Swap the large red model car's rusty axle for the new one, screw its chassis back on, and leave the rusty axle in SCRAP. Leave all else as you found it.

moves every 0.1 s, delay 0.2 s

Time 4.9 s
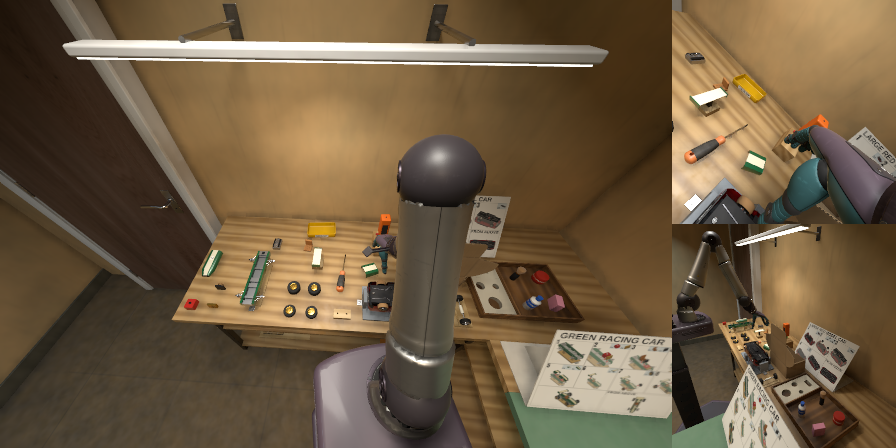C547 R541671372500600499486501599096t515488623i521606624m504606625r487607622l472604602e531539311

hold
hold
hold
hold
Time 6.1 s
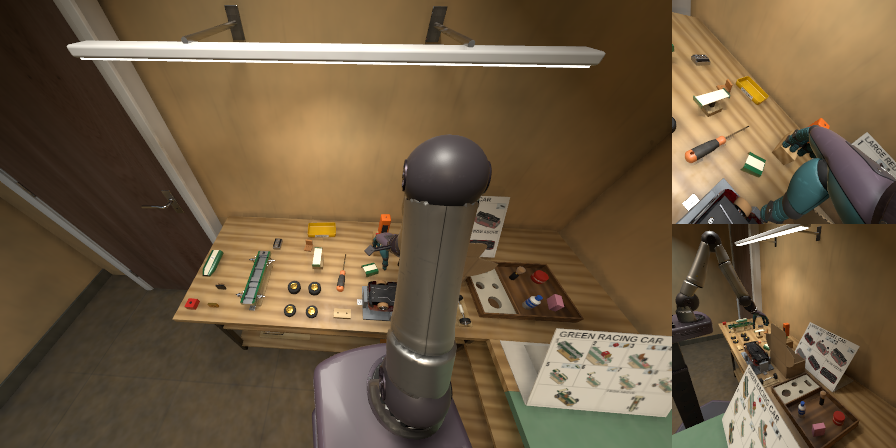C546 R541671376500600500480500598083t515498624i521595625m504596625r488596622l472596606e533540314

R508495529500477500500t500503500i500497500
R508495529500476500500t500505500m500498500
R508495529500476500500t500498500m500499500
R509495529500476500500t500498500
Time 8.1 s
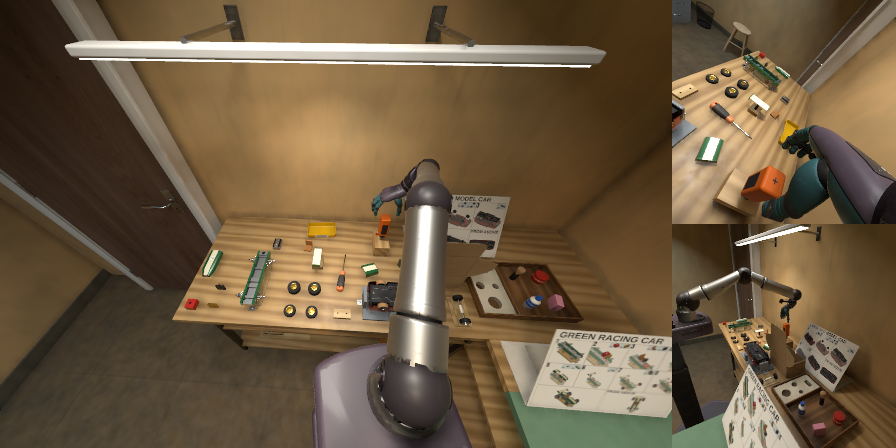C546 R554663424500600500400500506078t515500625i521593626m504593625r488594622l472594607e551582348

hold
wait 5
R499498497
hold
hold
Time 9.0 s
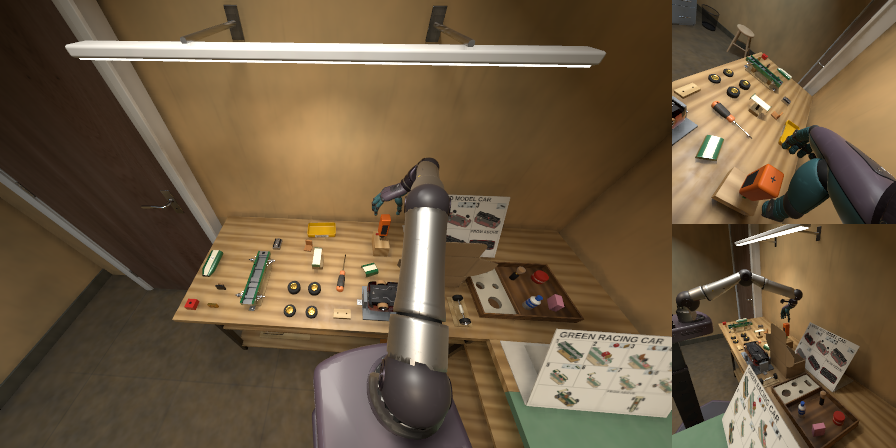C546 R554663425500600500400500505078t515500625i521593626m504593625r488594622l472594607e552585349

hold
hold
R504512498500499500500t500503500i500497500m500495500r500495500l501496502
R507527498500498500500
R507546498i500497500m500495500r500495500e510530507
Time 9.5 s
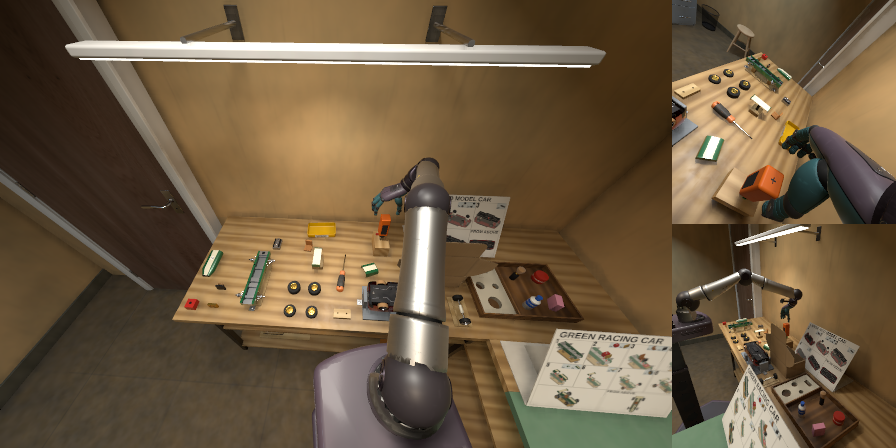C546 R554663424500600500400500505078t515500625i521593626m504593625r488594622l472594607e551584349

R504555499t500503500i500497500m500495500r500495500l500493501
R501554499t500503500i500497500m500495500r500495500
R500544499i500497500m500495500r500495500l500495500
R499527498t500503500i500496500m500495500r500495500l500496500
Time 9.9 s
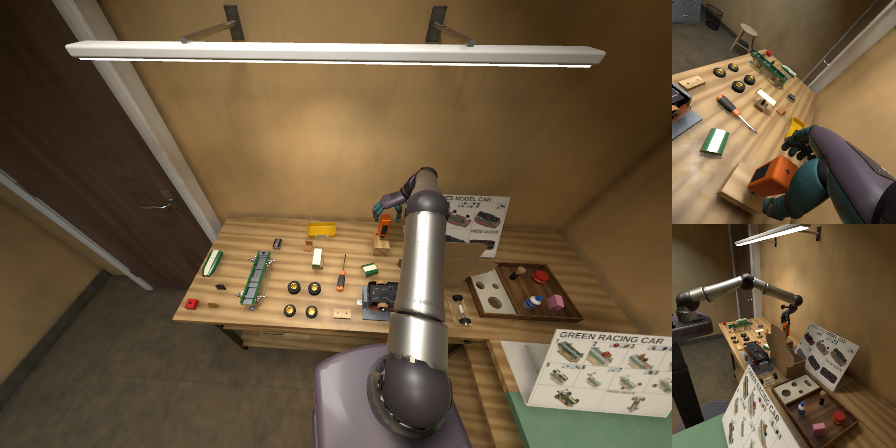C546 R556675424500600499400500503070t515503625i521590626m504588625r488588622l473589609e554592351

Rt500503500m500495500r500495500l500496500
Rt500503500i500497500m500495500r500495500l500495500
Rt500503500i500496500m500495500r500495500l500496500
R500499499t500504500i500496500m500495500r500495500l500496500
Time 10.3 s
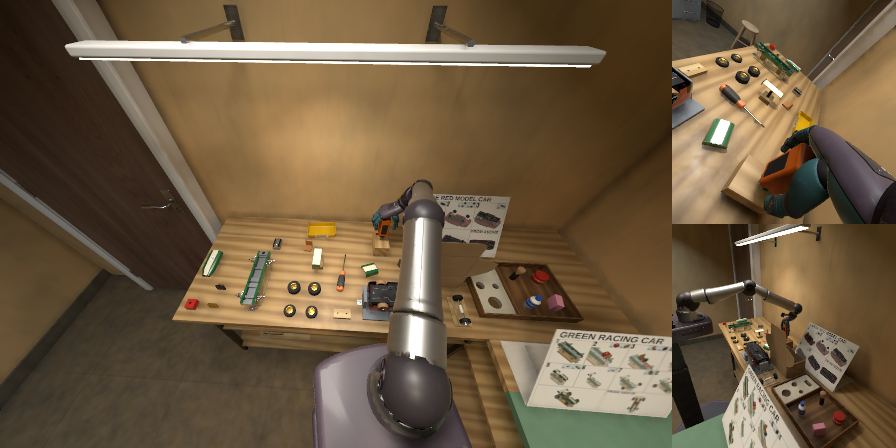C546 R556687424500600500400500503061t515507625i521585626m504581625r488582622l473582609e555599352

Ri500496500m500495500r500495500l500496500
Rt500504500i500496500m500495500r500495500l500496500
Rt500504500i500495500m500495500r500495500l500496500
Rt500504500i500495500m500500499r500495500l500496500
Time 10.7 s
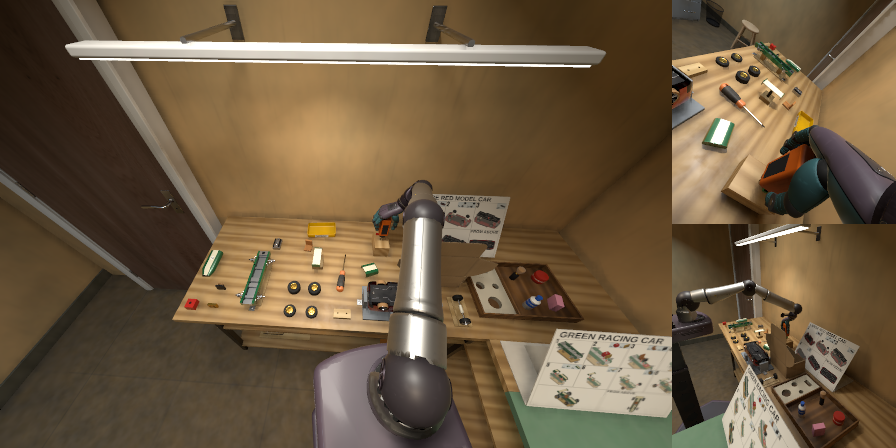C546 R556687424500600500400500503052t515511625i521581626m504575625r488576622l473577609e555599353

Rt500505500i500494500m500501500r500495500l500496500
Rt500505500i500494500r500500499l500496500
Rt500506499i500494499m500501500r500501500l500495500
Rt500506500i500494500l500495500
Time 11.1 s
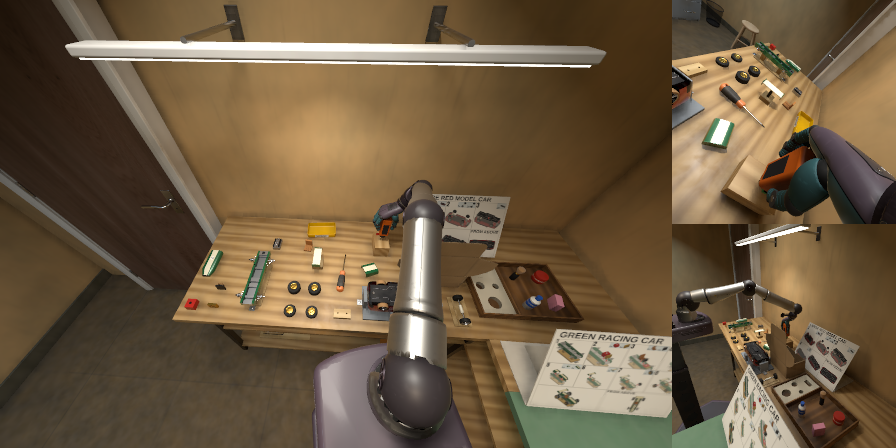C546 R556687424500600500400500503044t515515625i521575626m504574625r488572622l473572609e555599353

Rt500506499i500496499m500498499r500499500l499500500
Rt501518497i500489498m500494499r500497499l500502500
Rt503530491i499482495m500491498r500495499
Rt503534489i499480494m500491498
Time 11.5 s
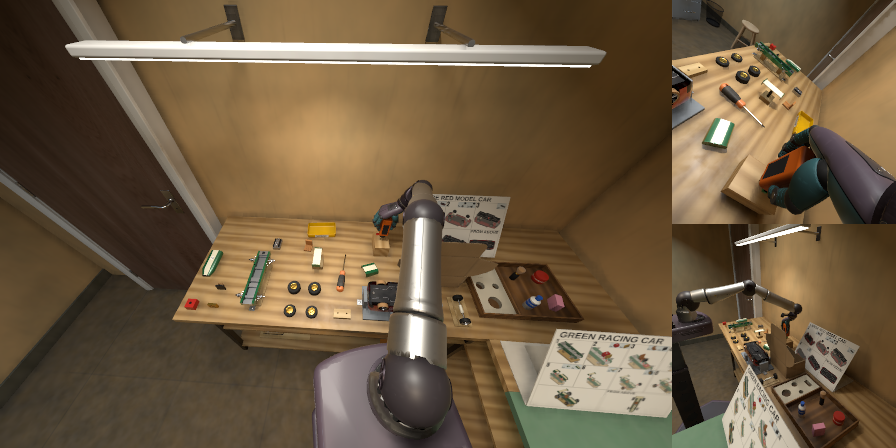C546 R556687424500600500400500503040t515519625i521573626m504574625r487573622l473567609e555599353

Rt503534489i499478494m500490498l500498500
Rr501495499
hold
R500491499m501490497
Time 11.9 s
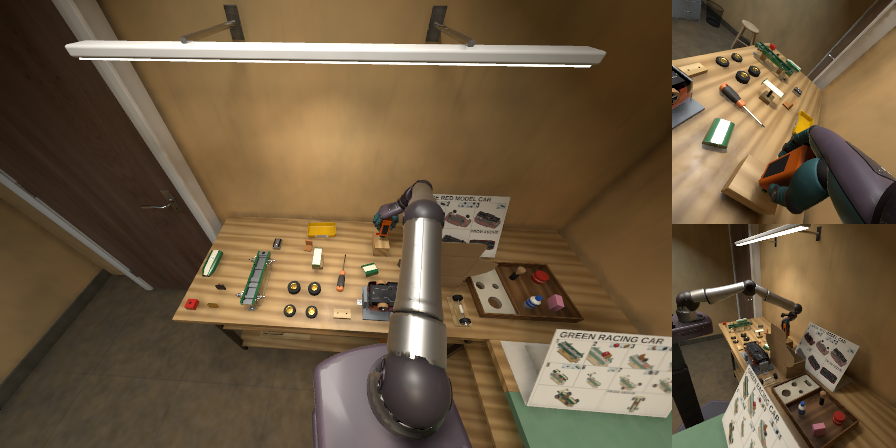C546 R556687424500600500400500503036t515521624i520572626m504572625r487572622l473568609e555599353

R500477499
R500460499
R500447499
R497443493500503500500
R493446483500508500500e492444482
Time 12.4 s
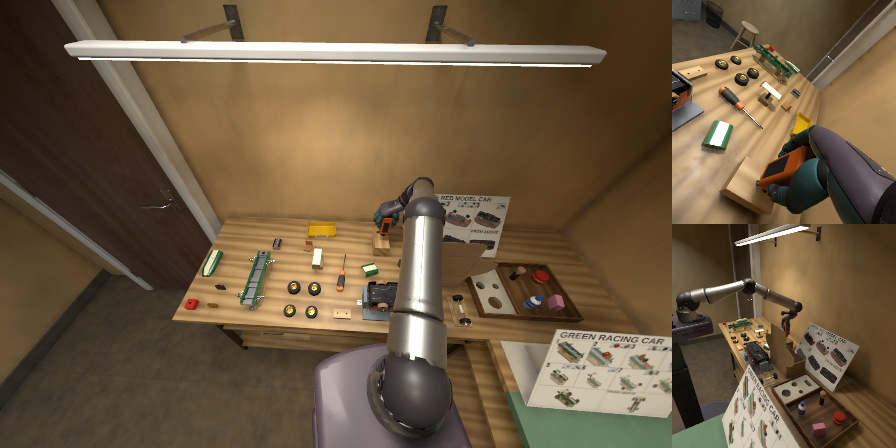C546 R556682424500600500400500503036t516521625i520572626m504572625r488571622l472567609e554596352

R488452468500513500500
R485460452500516500500
R485467440500517500500
R488474433500518500500
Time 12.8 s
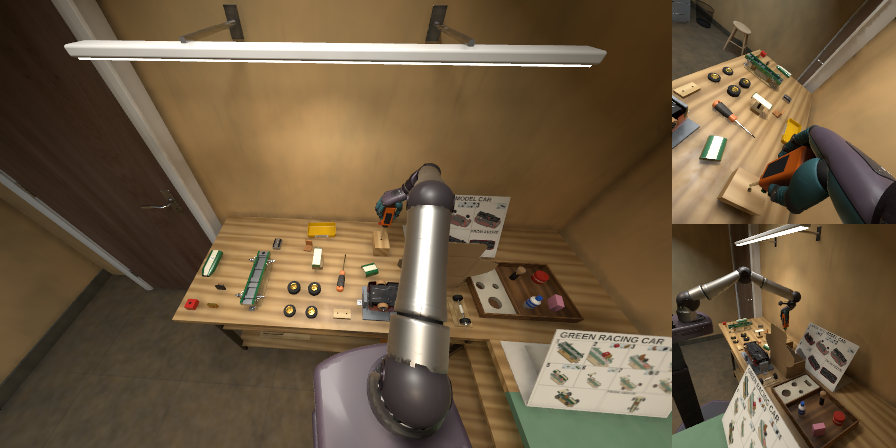C546 R554664420500600500401500510036t516521625i520572626m504572625r488571622l472567609e551578346

R493479430500518500500
R497484429500518500500e491448446
R503487429500519500500
R507490428499519501500
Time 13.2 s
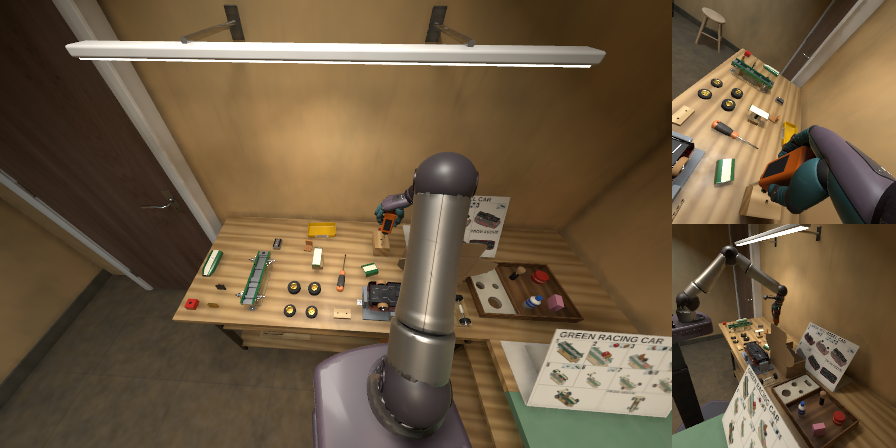C546 R550655400500600500405500530036t516521625i520572626m504572625r488571622l472567609e545553330

R512493429499518500500
R516495430499518500500t501534488
R522498432500518500500
R527501433500518500500
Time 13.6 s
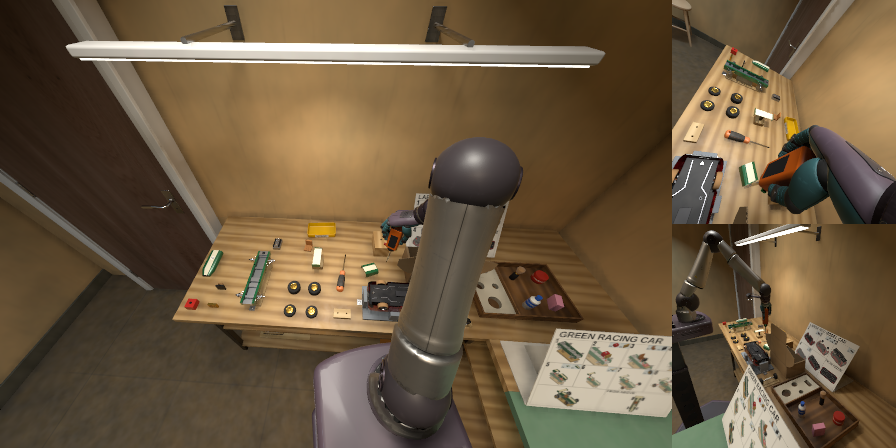C546 R552652377500600500414500551036t516521625i520572626m504572625r488571622l472567609e543539312

R533505436500519500500
R538508440499519500500
R542511444499519500500
R546514448499518500500
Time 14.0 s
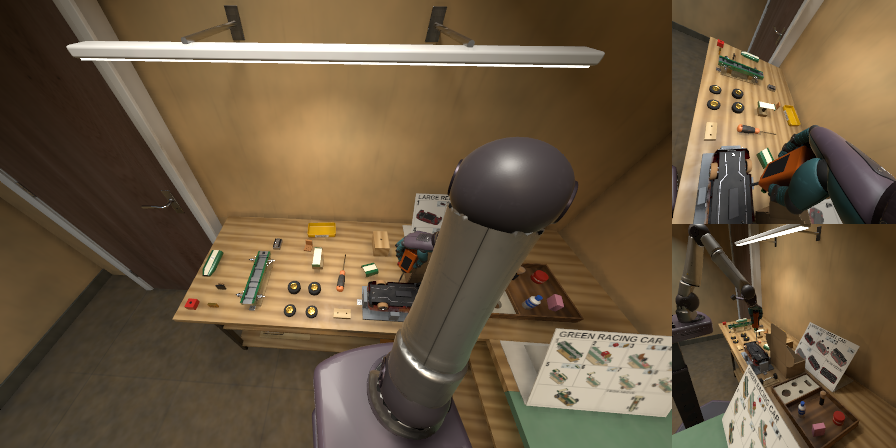C546 R560652354500600501426500568036t516521624i520572626m504572625r488571622l472567609e542533299

R548518451499518500500
R549522454500518500500e533510509
R549527457500518500500
R548532460500518500500
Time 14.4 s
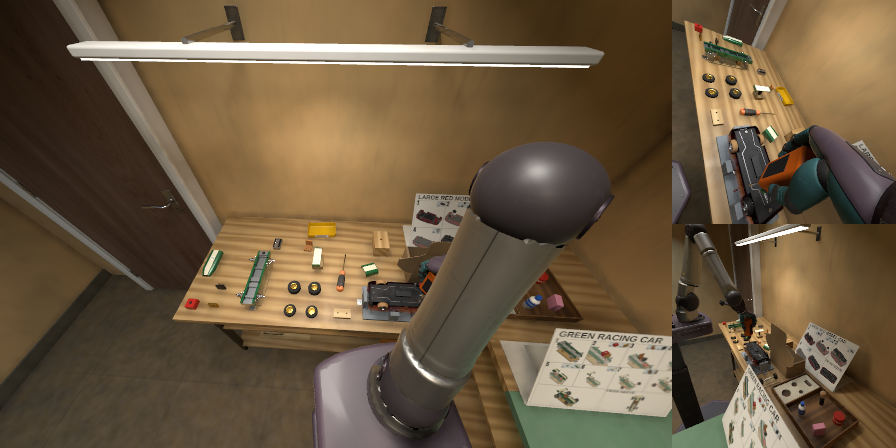C546 R575657336500600500443500582036t516521624i520572626m504572625r488571622l472567609e547533297

R547538463499519499500
R543543465499519499500
R538549468500519499500
R533554471500518500500
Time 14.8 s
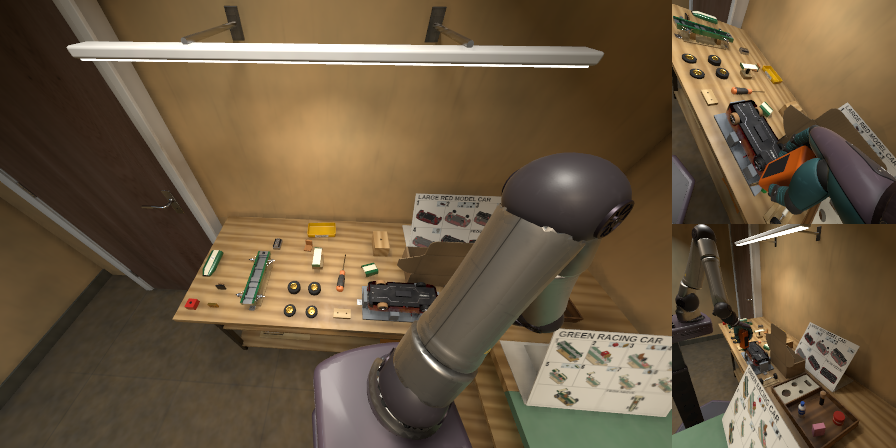C546 R591667323499600500462499592036t516521624i520572626m504572625r488571622l472567609e562540302

R528559475500518500500
R523562478500518499500
R518564482500518499500
R513565485500519499500
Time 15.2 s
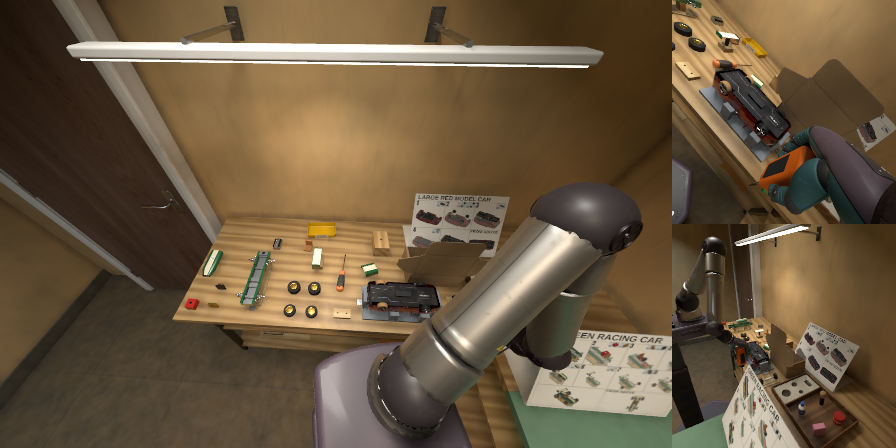C546 R601683314499600500480500598036t516521624i520572626m504572625r488571622l472567609e583554307

R508560490500515499500
R503551494500510499500
R500535498
R499519499
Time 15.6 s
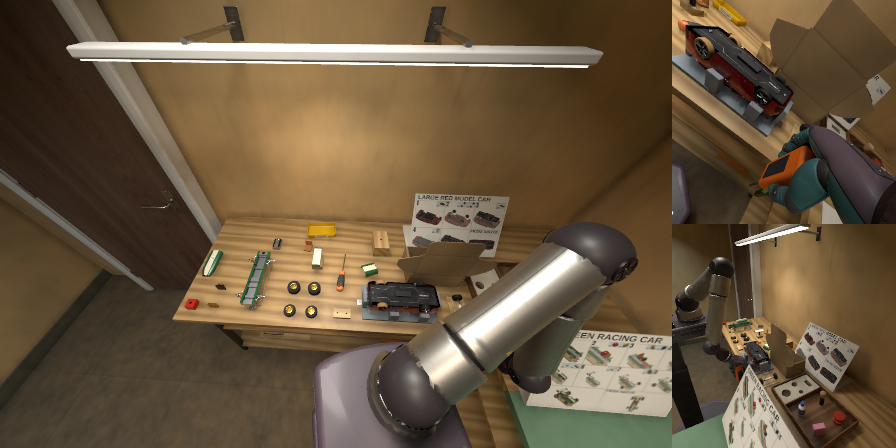C546 R608705308499600500502500600036t516521624i520572626m504572625r488571622l472567609e600574306

R499506500
hold
hold
hold
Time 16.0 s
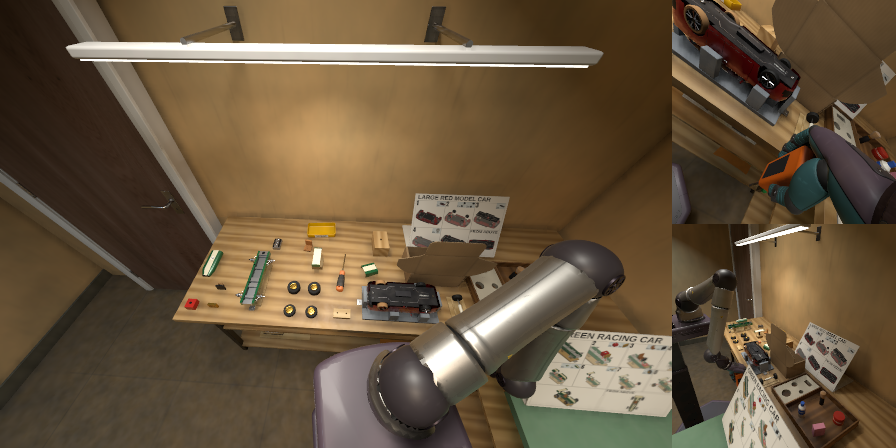C546 R608717307500600500508500600036t516521624i520572626m504572625r488571622l472567609e604583306

hold
hold
Rt500534489m500490496r500496499
hold
R499499500
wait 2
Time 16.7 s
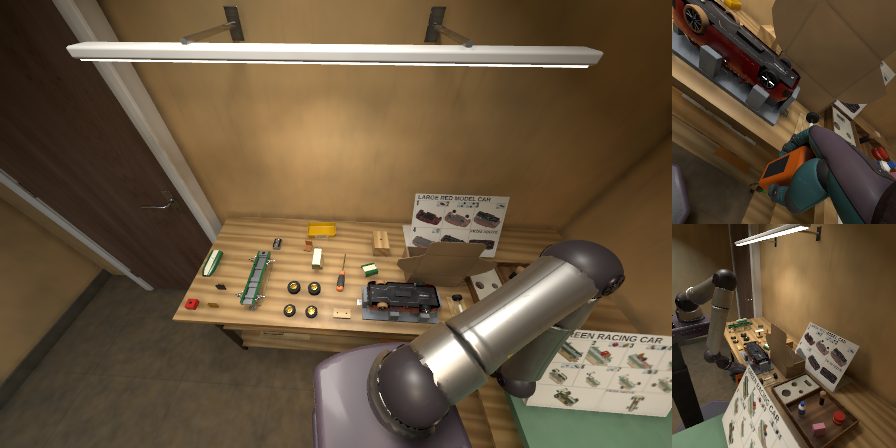C546 R608717307500600500508500600036t515521624i520572626m504572625r488571622l472567609e604583307

R499498509
R500498518
R500498525
R500499525
